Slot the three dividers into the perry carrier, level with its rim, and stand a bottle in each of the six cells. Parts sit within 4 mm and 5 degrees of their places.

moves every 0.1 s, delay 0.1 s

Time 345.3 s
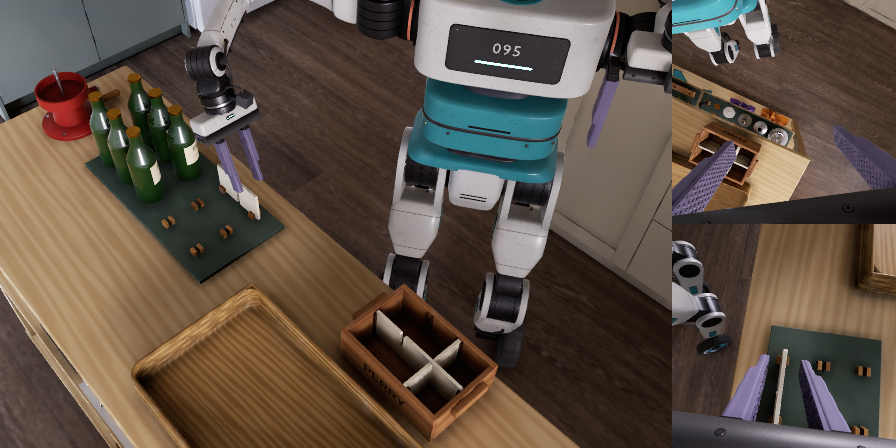C549 R452762503523594475426500432040e456687592 L607674437500600500597500477128e666625478

R499522500
R500525500
R500521500
R500515500
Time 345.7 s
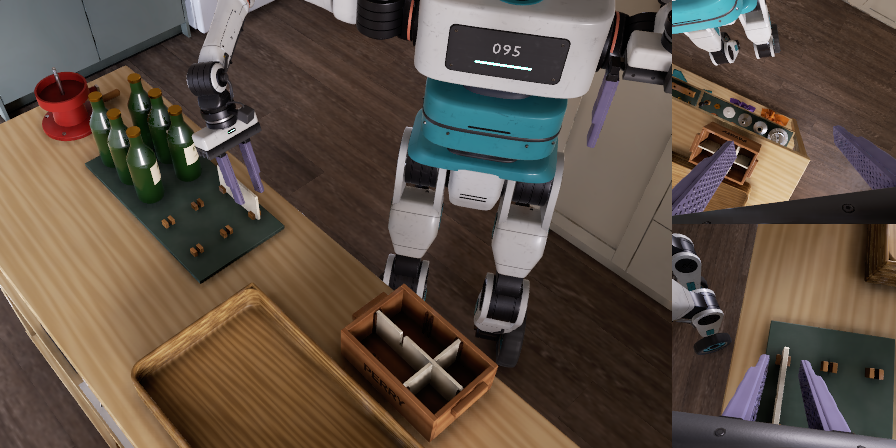C549 R451771503524594475427500432040e454687590 L607674437500600500597500477128e666625478

R500508500
hold
hold
R500500500500500500460
hold
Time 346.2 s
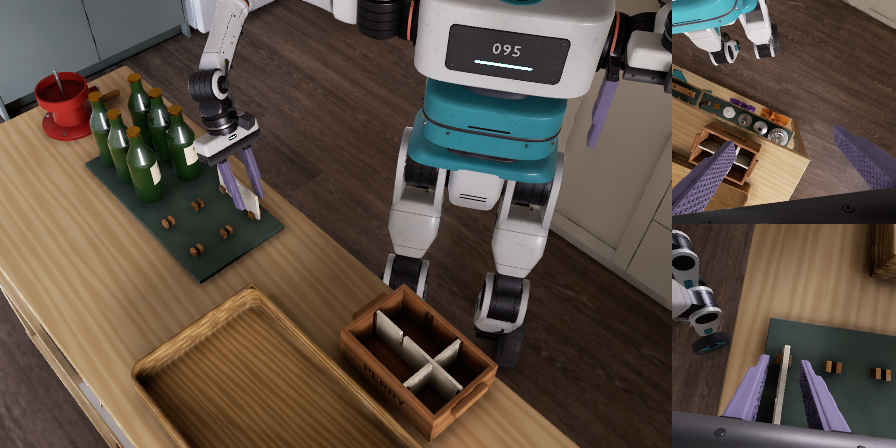C549 R451774503524594475427500432040e454687589 L607674437500600500597500477128e666625478

hold
hold
hold
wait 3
R500488500
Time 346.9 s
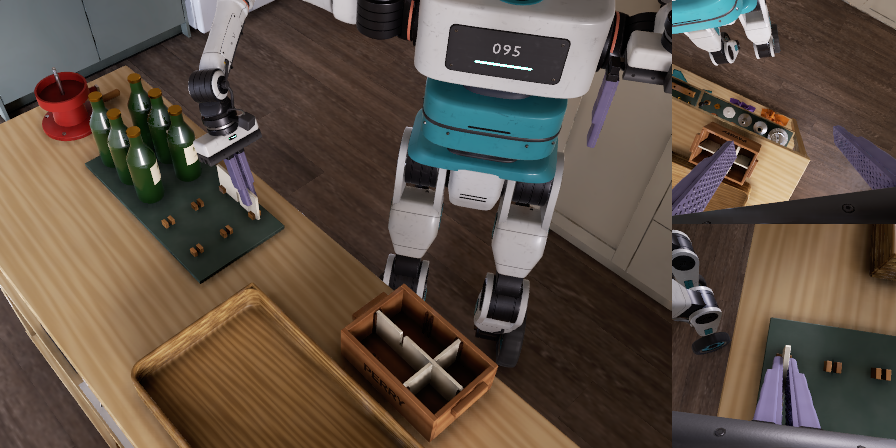C549 R451774503524594475427500432005e453687589 L607674437500600500597500477128e666625478

R501475499e505501508
R503462496500502501500e505502507
R506454491500505500500e502502502
R512459480500509500500e495501492
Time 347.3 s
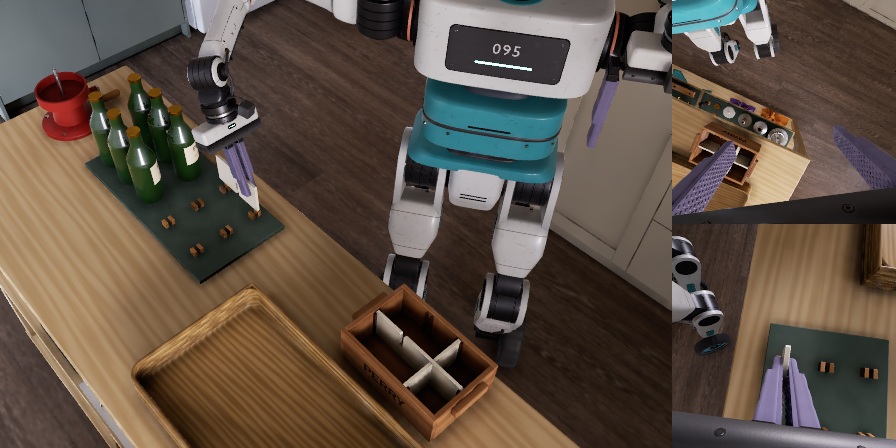C549 R452761502522594474425499434005e455687592 L607673437500600500597500477128e666625478

R519470469500514499500
R523484462500517499500
R524495460500518500500
R526500460500518500500
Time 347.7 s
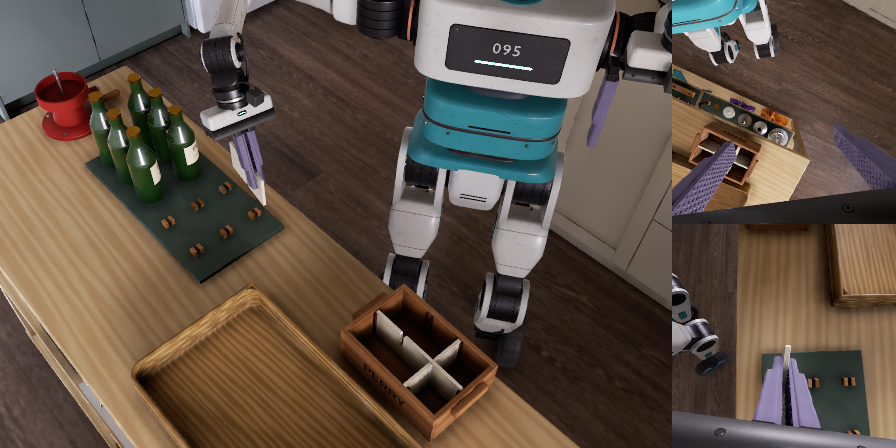C549 R461750488516594471413500451005e449686581 L607674437500600500597500477128e666625478

R526500461499519500500
R526500461499519500500
R526500461499519499500
R526500462500519499500
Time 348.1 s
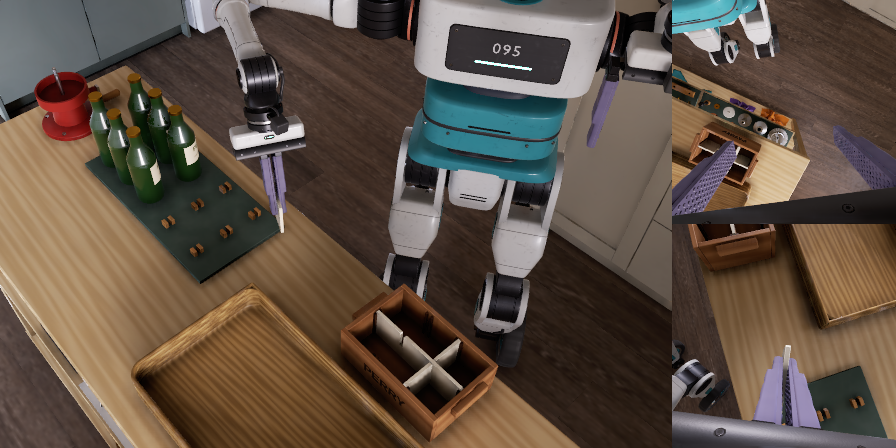C549 R472750471507594467403499477005e441684561 L607674437500600500597500477128e666625478

R527500462500519500500
R527499463499519500500
R526499463499519500500e505495439
R526500463500519500500e511493436
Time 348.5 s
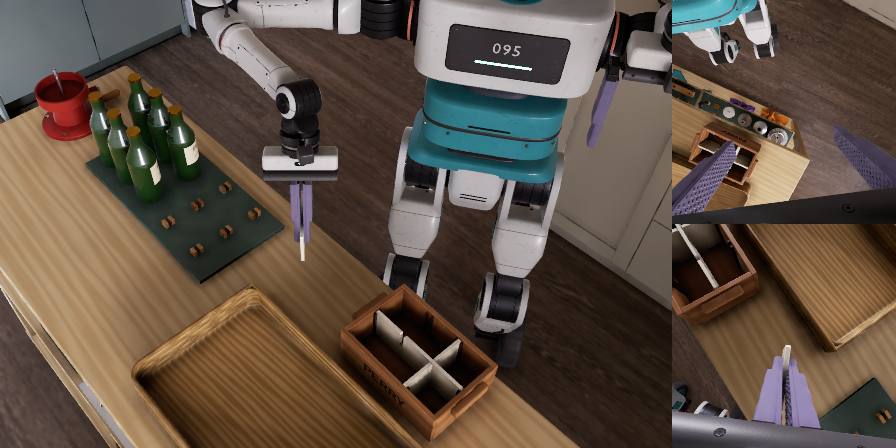C549 R484750454498594466400500506005e441683533 L607674437500600500597500477128e666624478

R527500463500519500500e516496437
R528500463499518500500e520498443
R528500464499518499500e526498445
R528499464499519500500e530498448
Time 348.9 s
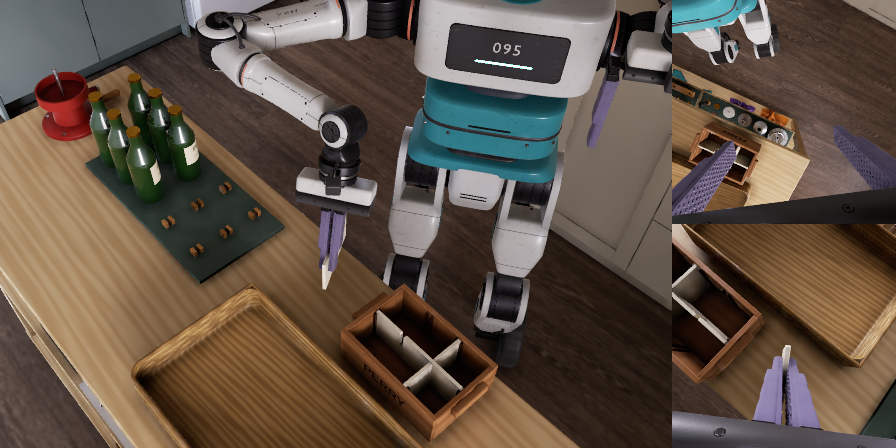C549 R496750438488594468406500534005e450682507 L607674437500600500597500477128e666625478

R528499464499519500500
R528500464500518500500
R528500465500518500500
R527503467499517500500
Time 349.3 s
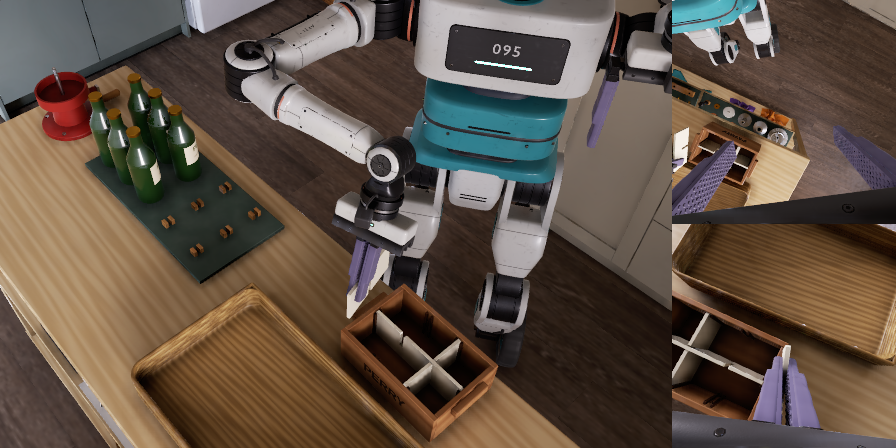C549 R509750422480594473419499559005e468682486 L607674437500600500597500477128e666625478

R525506470499515500500
R518510478499511500500
R510512487499506500500
R504508495
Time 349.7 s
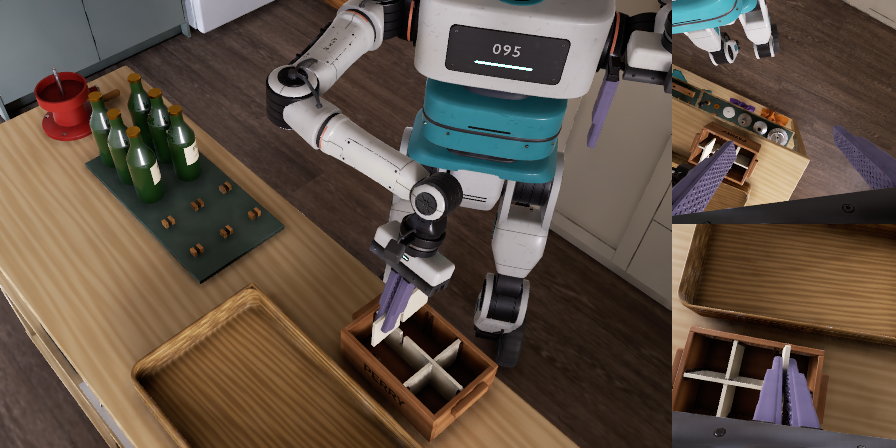C549 R518753411474594478433499574005e482684477 L607674437500600500597500477128e666625478

hold
R500500500
hold
hold
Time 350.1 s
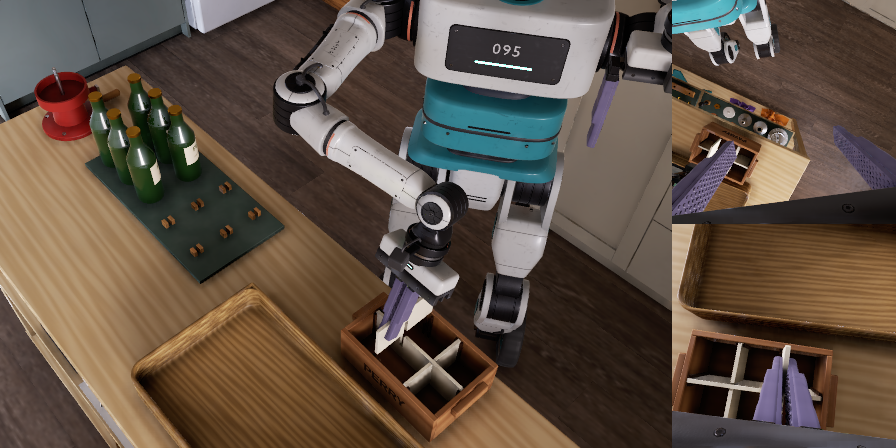C549 R519754410474594477434500575005e482685476 L607674437500600500597500477128e666625478

R500502500
R500504500500501500500
R500505500
R500505500
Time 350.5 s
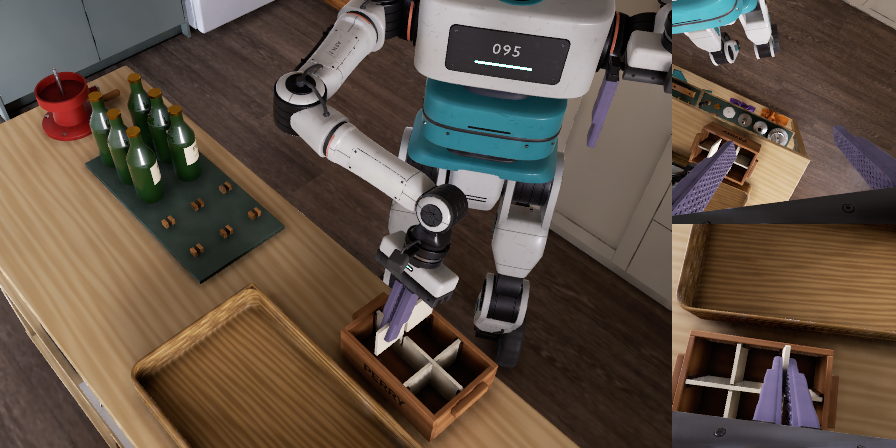C549 R519756410474594477434500575005e482686476 L607674437500600500597500477128e666625478

R500504500
R500504500
R500505500
R500500500
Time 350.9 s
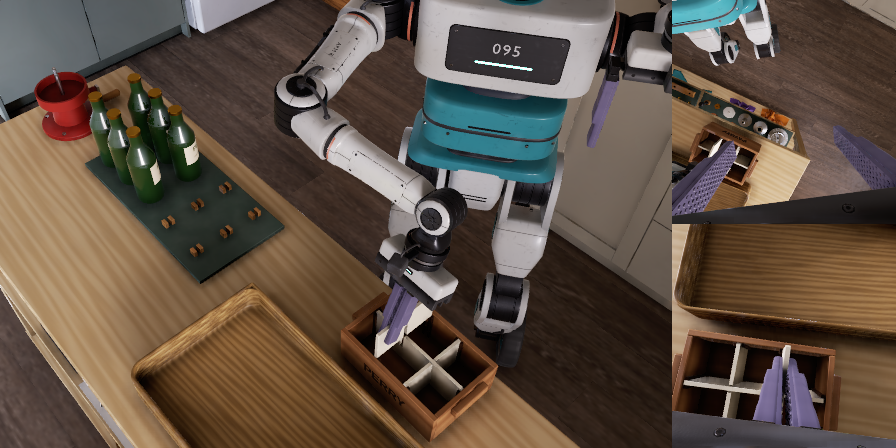C549 R519757410474594478434500575005e482686476 L607673437500600500597500477128e666625478

hold
hold
hold
hold
hold
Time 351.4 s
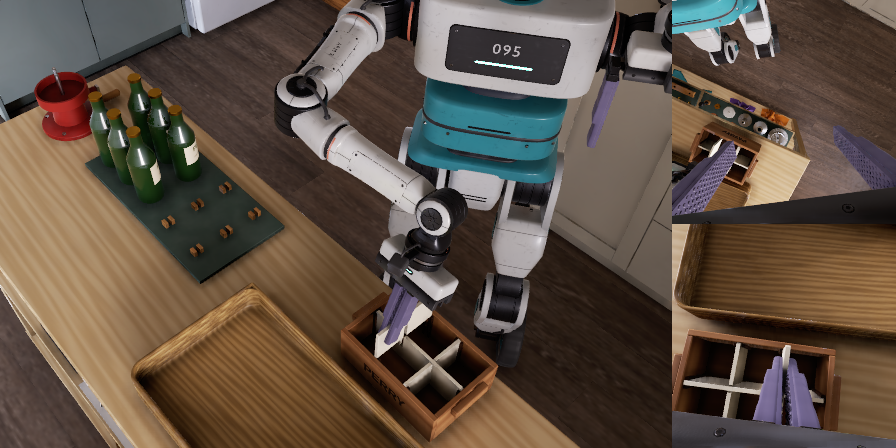C549 R519757410474594477434500575005e482686476 L607674437500600500597500477128e666625478

R499498501
R499497501
hold
hold
hold
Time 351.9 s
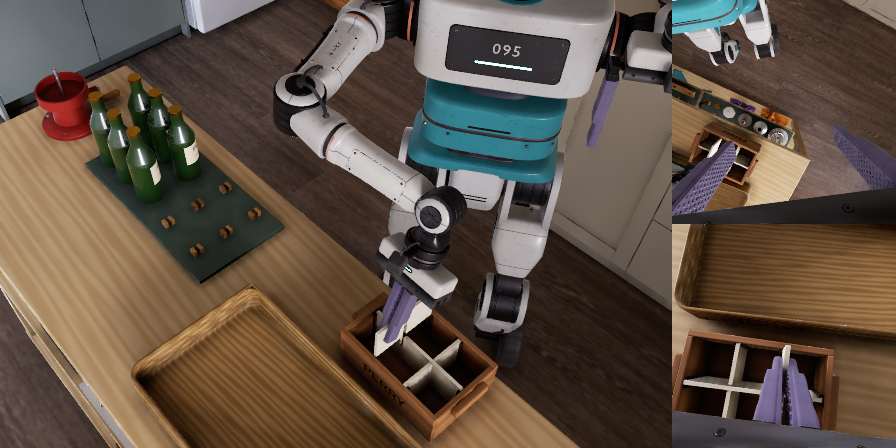C549 R519756410474594477434500575005e482686476 L607674437500600500597500477128e666625478

hold
R501500500
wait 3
R500501501
R500503501
R500505500
R500506500
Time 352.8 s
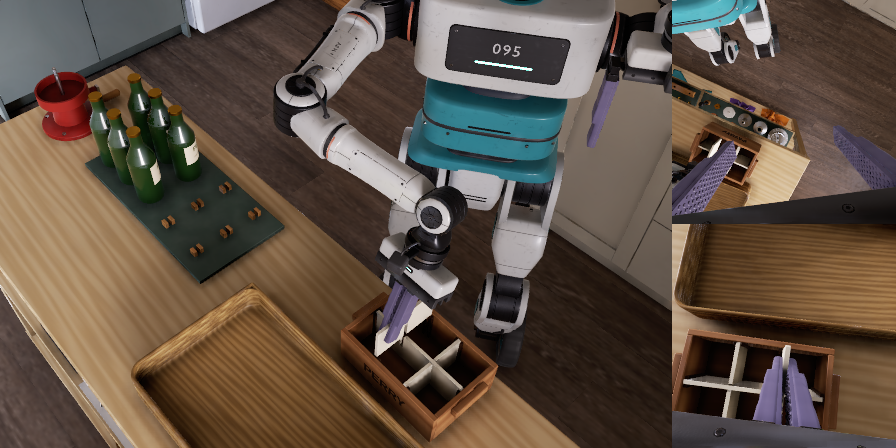C549 R519757410474594477434500575005e482686476 L607674437500600500597500477128e666625478

R500500500
hold
hold
hold
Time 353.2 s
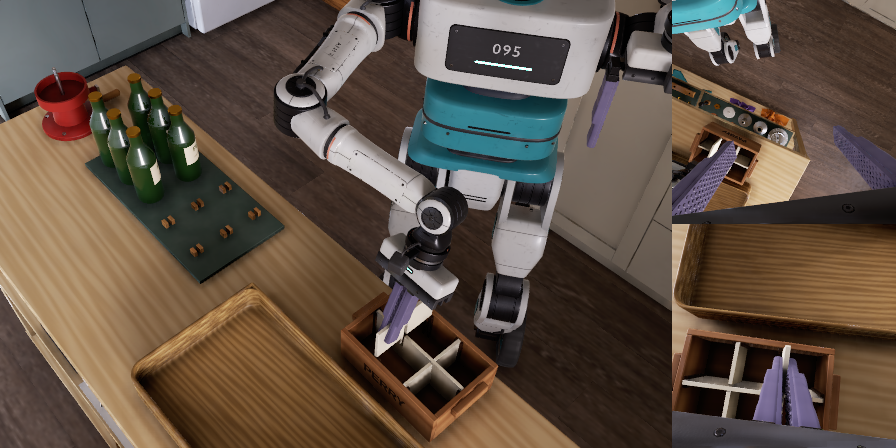C549 R519757410474594478434500575005e482686476 L607674437500600500597500477128e666625478

hold
hold
R500499500
R500498500
R500498500
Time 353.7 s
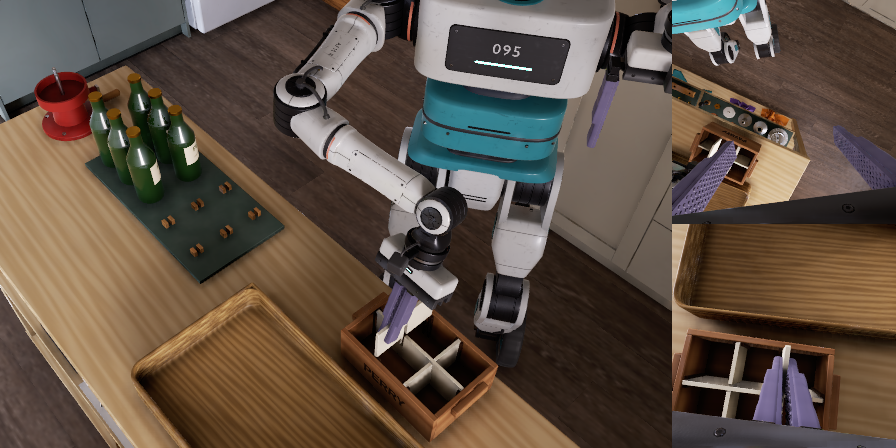C549 R519757410474594477434500575005e482686476 L607674437500600500597500477128e666625478

hold
hold
R500499499
hold
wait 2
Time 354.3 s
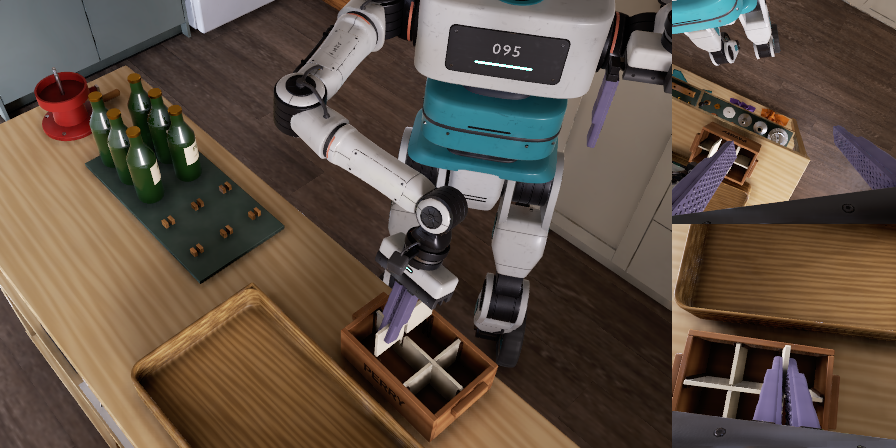C549 R519756410474594477434500575005e482686476 L607674437500600500597500477128e666625478

R500501500
R500503500
R500505500
R500506500
R500504500
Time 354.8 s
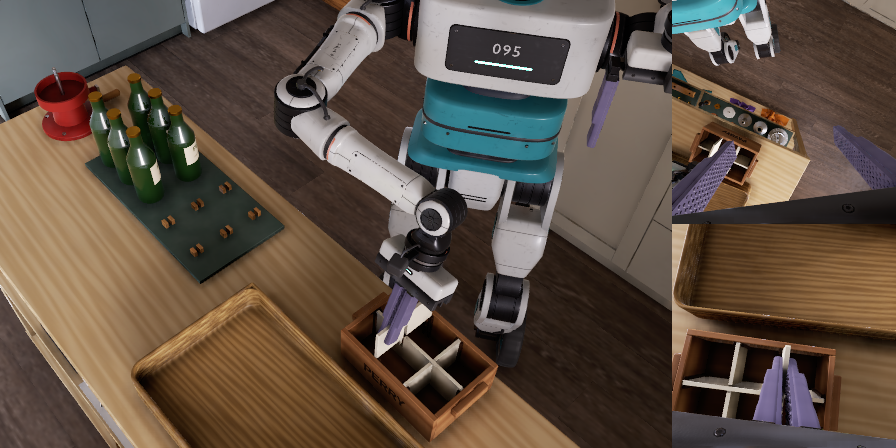C549 R519758410474594477434500575005e482687476 L607674437500600500597500477128e666625478

R500502500
hold
hold
hold
R500507500
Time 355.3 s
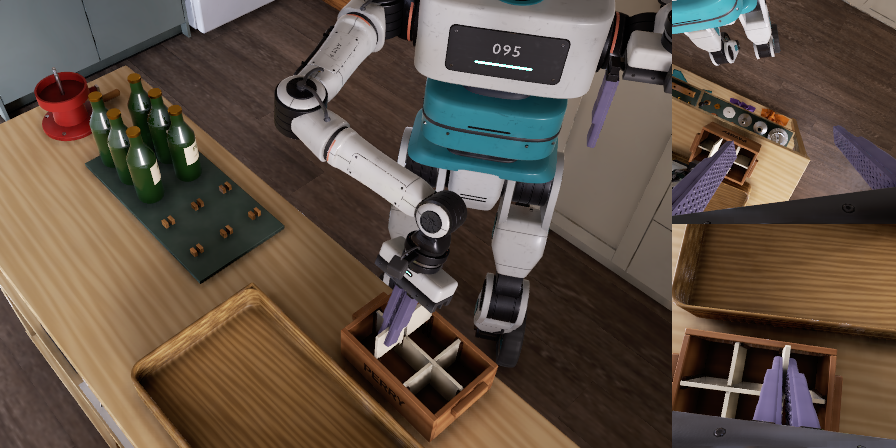C549 R519759410474594477434500575005e482687476 L607674437500600500597500477128e666625478

R500515500
R500520500
R500521500
R500521500
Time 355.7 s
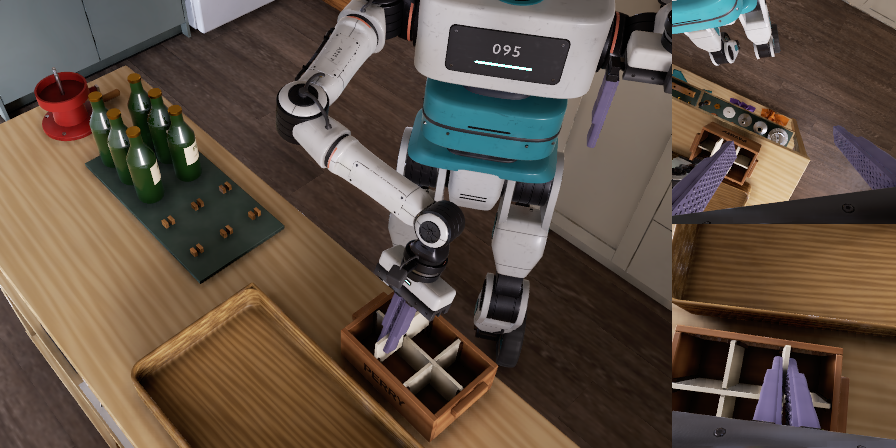C549 R519767410474594478434500575005e483691476 L607674437500600500597500477128e666625478

R500518500
R500514500
R500509500500500500535
R500505500
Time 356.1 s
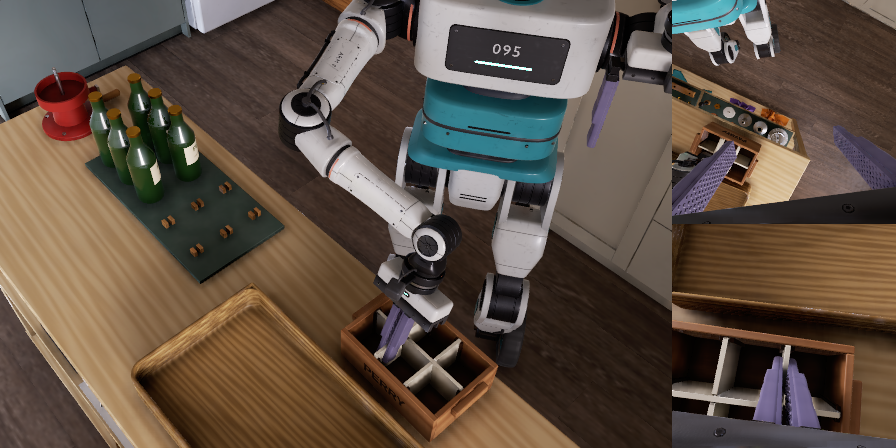C549 R519773410474594478434500575005e484694476 L607674437500600500597500477128e666625478

hold
hold
hold
hold
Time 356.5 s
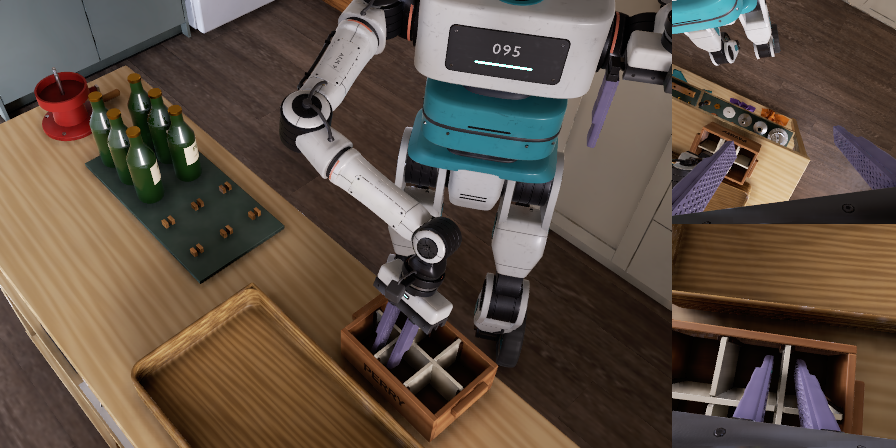C549 R519774410474594478434500575040e484695476 L607674437500600500597500477128e666625478

hold
hold
hold
hold
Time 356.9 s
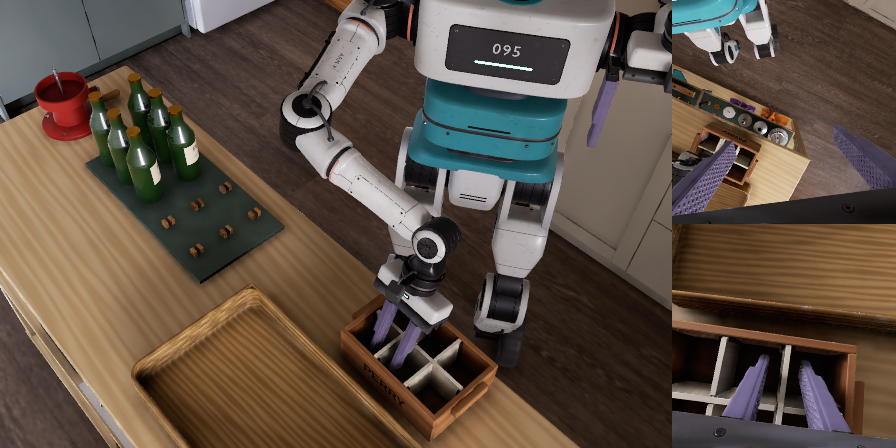C549 R519774410474594478434500575040e484695476 L607674437500600500597500477128e666625478

R500498500
R500489500
R500477500
R500462500
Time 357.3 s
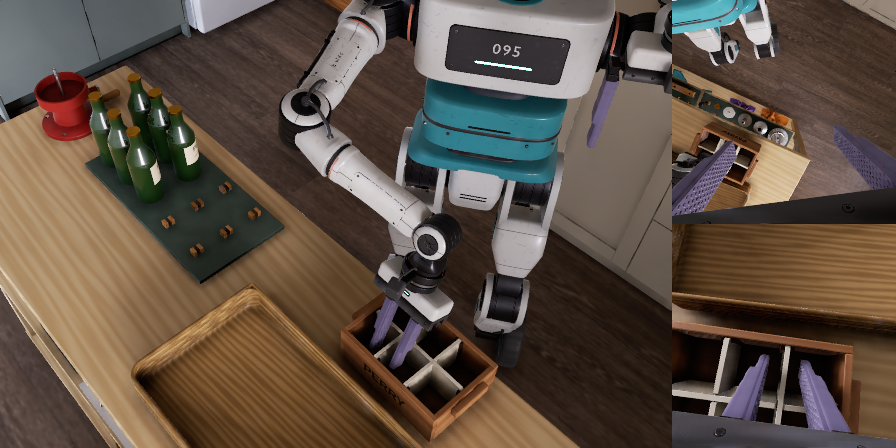C549 R519768410474594478434500575040e483692476 L607674437500600500597500477128e666625478

R499451500
R497447502
R494448506500500500518
R486451512500501500500
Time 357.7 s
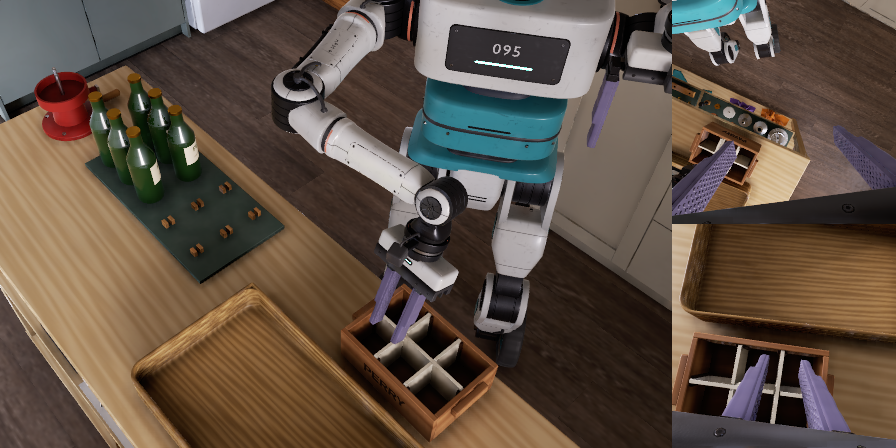C549 R518746411474594477434500575040e480681478 L607674437500600500597500477128e666625478

R478456518
R471466524500502501500
R464477530
R460487533500502501500e465492532
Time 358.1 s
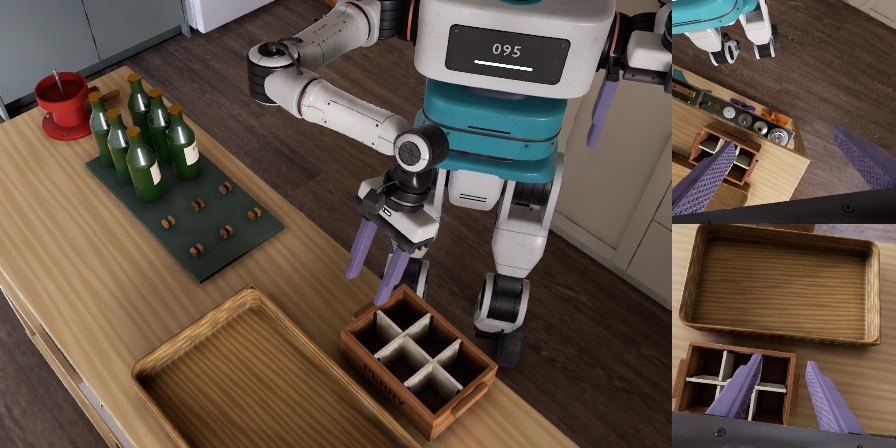C549 R505730421473593477436500577058e468674487 L607674437500600500597500477128e666625478

R458494534500503501500
R458499535
R458501535501503500500
R458501535500503501500
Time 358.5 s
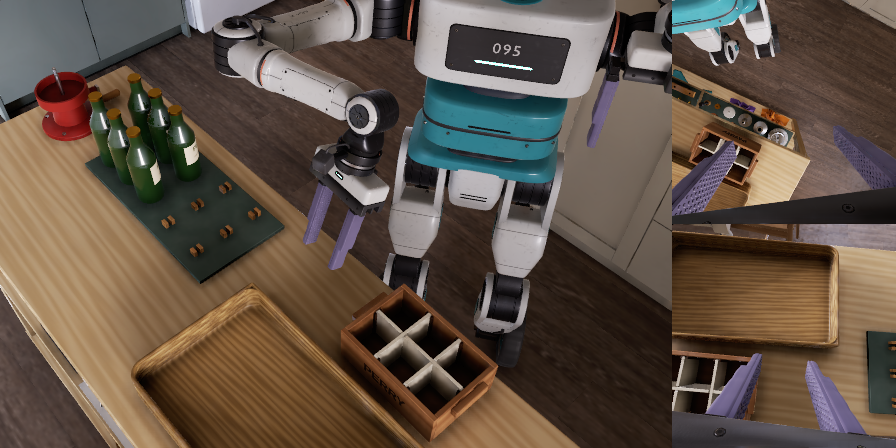C549 R486729436471593477439501579058e452674504 L607674437500600500597500477128e666625478

R459500535500503501500
R459500535
R458500535501502501500
R458500535500503501500
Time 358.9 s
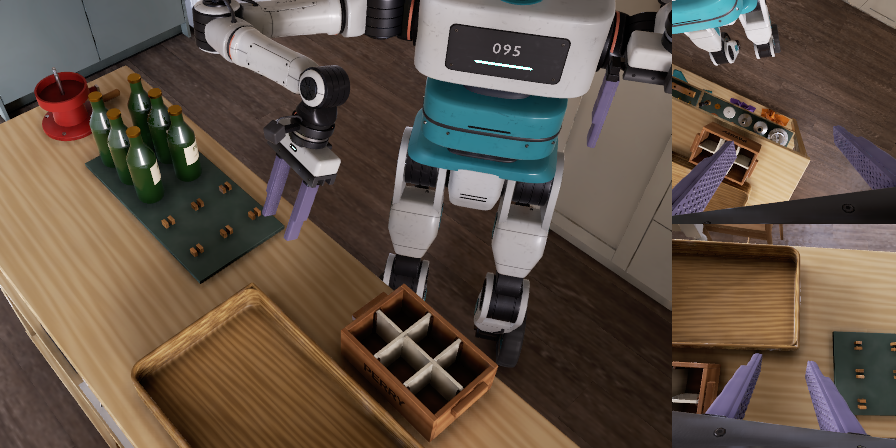C549 R468729452470593478441500581058e443678526 L607674437500600500597500477128e666625478

R458500535500503501500
R458500535500502501500
R458500535500502501500
R459500535500503501500
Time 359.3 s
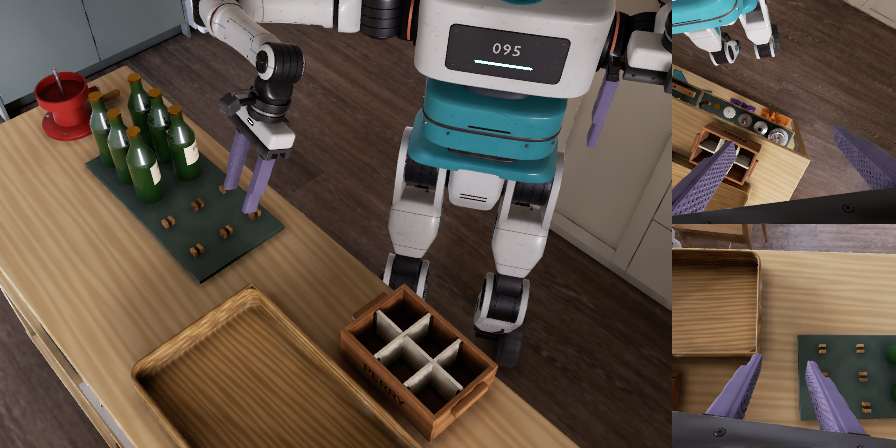C549 R449729467468592478444501583058e440681549 L607674437500600500597500477128e666625478

R459500535500503501500
R459500535500502501500
R458500535500502501500e512510540
R458500535500503501500e513511535
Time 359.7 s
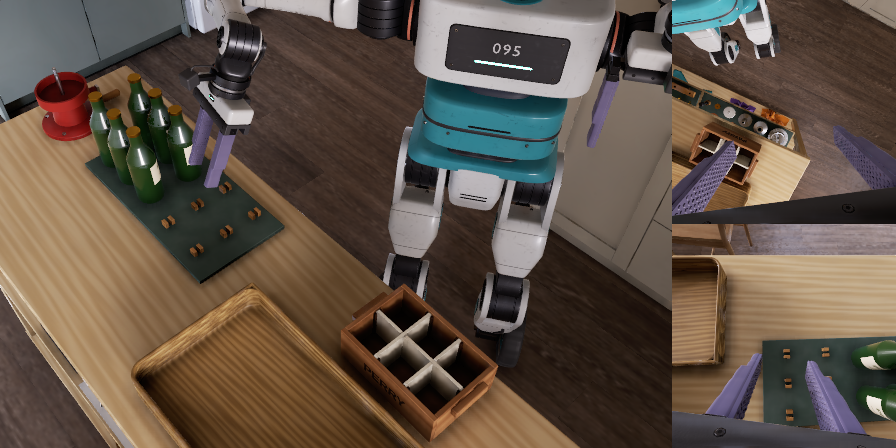C549 R431729483467592479447500585058e444685570 L607674437500600500597500477128e666625478

R458500535500503501500e513509531
R458499535500502501500e514508530
R459500535500502501500e513507525
R459500534500502502500e512506521
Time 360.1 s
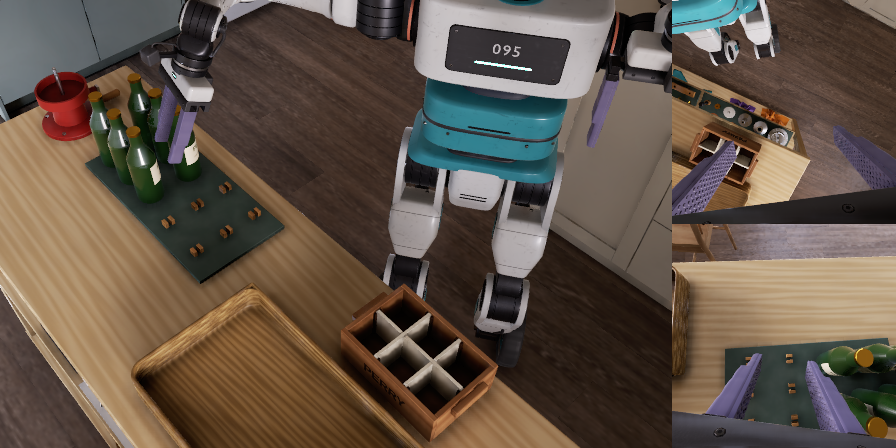C549 R412729498465591479450501586058e450689583 L607674437500600500597500477128e666625478

R459500534500503502500e511505518
R461501532e509505513
R465503529500502501500
R475506521
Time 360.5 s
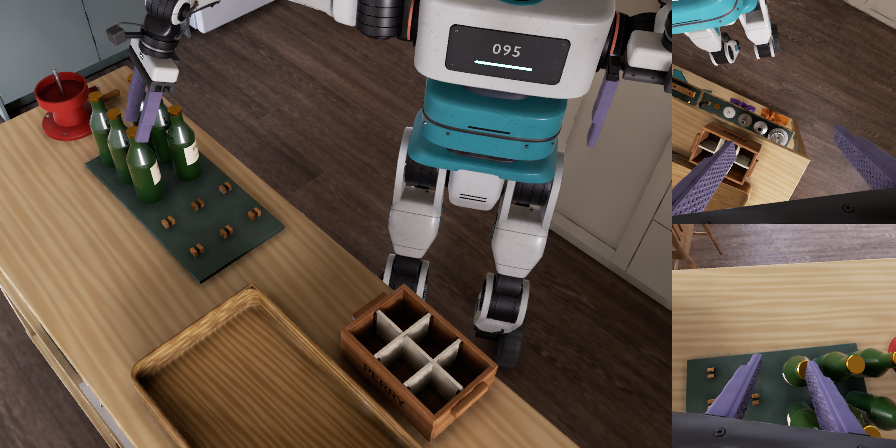C549 R395729512463591480452500588058e454691589 L607673437500600500597500477128e666625478

R485508514500501501500
R493505506
R498502502
hold
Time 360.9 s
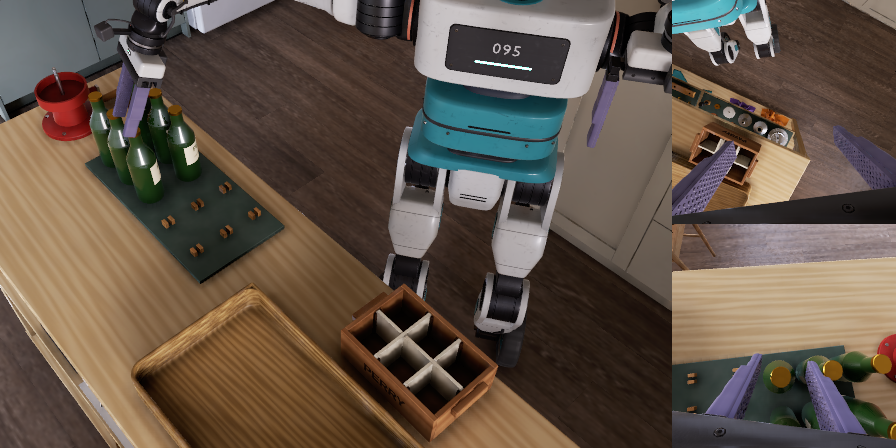C549 R391732516462591480453500588058e455691591 L607674437500600500597500477128e666625478

hold
R500507499
R500515499
R500522499
R501525500e502504502
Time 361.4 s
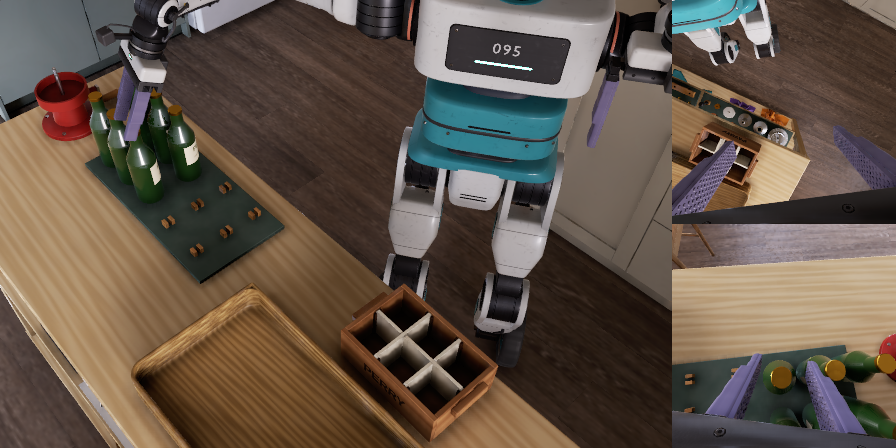C549 R391736516462591480453500588058e455691591 L607674437500600500597500477128e666625478

R501521500
R501515500
R500508500
hold
